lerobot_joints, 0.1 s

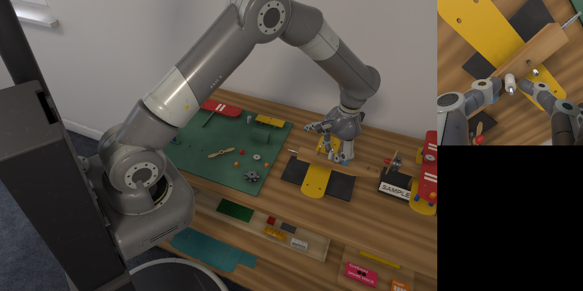R joints 4 44 -6 88 -4 55 -106, 677 -70 897, 3 6 -100, 25 97 7, 25, tips 0 -25 176, 30 122 159, 0 23 178, -30 117 164. Torso joints 772. Base. Camera -50 -518 1636, 40 63 -67, 84 -55 -2
{"j1.pos": 4.1, "j2.pos": 44.3, "j3.pos": -5.8, "j4.pos": 88.0, "j5.pos": -3.9, "j6.pos": 55.3, "j7.pos": -105.8, "grip.pos": 16, "thumb_x.pos": 0.0, "thumb_y.pos": -25.3, "thumb_z.pos": 176.0, "index_x.pos": 30.3, "index_y.pos": 121.8, "index_z.pos": 159.5, "middle_x.pos": 0.0, "middle_y.pos": 22.8, "middle_z.pos": 178.2, "ring_x.pos": -30.3, "ring_y.pos": 116.9, "ring_z.pos": 163.7, "t1.pos": 772.0, "forward.pos": 0.0, "left.pos": 0.0, "turn_left.pos": 0.0}

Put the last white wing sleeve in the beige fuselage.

{"j1.pos": 4.0, "j2.pos": 43.7, "j3.pos": -5.9, "j4.pos": 87.7, "j5.pos": -4.3, "j6.pos": 56.6, "j7.pos": -105.8, "grip.pos": 16, "thumb_x.pos": 0.0, "thumb_y.pos": -25.5, "thumb_z.pos": 175.9, "index_x.pos": 30.3, "index_y.pos": 124.2, "index_z.pos": 157.2, "middle_x.pos": 0.0, "middle_y.pos": 22.2, "middle_z.pos": 178.2, "ring_x.pos": -30.3, "ring_y.pos": 125.2, "ring_z.pos": 156.7, "t1.pos": 772.0, "forward.pos": 0.0, "left.pos": 0.0, "turn_left.pos": 0.0}
